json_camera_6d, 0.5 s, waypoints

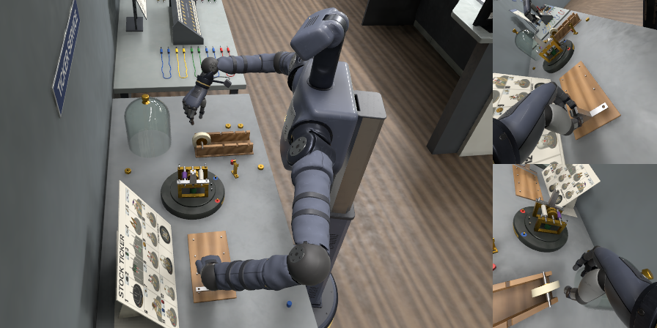R -204 -184 1794, -8 71 70, -56 55 -62, 23, tips 15 20 124, 15 73 125, 6 43 74, -10 40 66, -21 39 60. L -102 365 1376, -8 71 70, 16 70 -70, 3, tips 15 -33 124, 16 -56 126, 7 -45 63, -10 -42 56, -22 -42 51. Base. Camera 1311, 8 -71 -70
{"right": {"position": [-0.204, -0.184, 1.794], "rotation": [0.828, 0.439, -0.350, -0.556, 0.551, -0.623], "gripper": 0.023, "thumb": [0.015, 0.020, 0.124], "index": [0.015, 0.073, 0.125], "middle": [0.006, 0.043, 0.074], "ring": [-0.010, 0.040, 0.066], "little": [-0.021, 0.039, 0.060]}, "left": {"position": [-0.102, 0.365, 1.376], "rotation": [0.983, -0.059, 0.171, 0.163, 0.700, -0.695], "gripper": 0.003, "thumb": [0.015, -0.033, 0.124], "index": [0.016, -0.056, 0.126], "middle": [0.007, -0.045, 0.063], "ring": [-0.010, -0.042, 0.056], "little": [-0.022, -0.042, 0.051]}, "base": [0.000, 0.000, 0.000]}

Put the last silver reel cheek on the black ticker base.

{"right": {"position": [-0.204, -0.185, 1.794], "rotation": [0.828, 0.439, -0.350, -0.555, 0.551, -0.623], "gripper": 0.023, "thumb": [0.015, 0.020, 0.124], "index": [0.015, 0.072, 0.125], "middle": [0.006, 0.044, 0.074], "ring": [-0.010, 0.040, 0.065], "little": [-0.021, 0.039, 0.059]}, "left": {"position": [-0.108, 0.270, 1.358], "rotation": [0.984, -0.060, 0.170, 0.163, 0.700, -0.695], "gripper": 0.001, "thumb": [0.016, -0.046, 0.120], "index": [0.018, -0.043, 0.121], "middle": [0.007, -0.045, 0.063], "ring": [-0.011, -0.042, 0.057], "little": [-0.022, -0.042, 0.051]}, "base": [0.000, 0.000, -0.001]}
